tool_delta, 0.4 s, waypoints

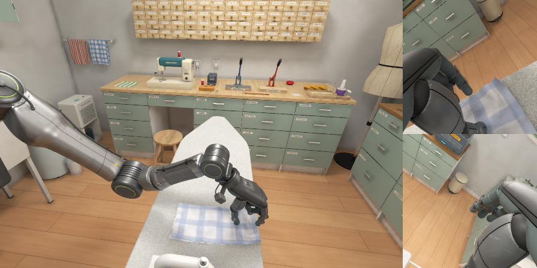R 52 -98 208, 0 100 0, 99 0 -14, 114, tips 18 -13 147, 25 124 148, 5 125 149, -15 125 145, -33 123 122. L 154 559 440, 0 100 0, -100 0 5, 30, tips 18 -22 148, 18 -89 150, 7 -52 89, -12 -48 79, -25 -46 71. Camera 1469, 0 48 88, 100 -1 0

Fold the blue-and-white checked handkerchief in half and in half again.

R500500500 L499499512500500500501t500500500i501500500m500500500r500500500l501500500
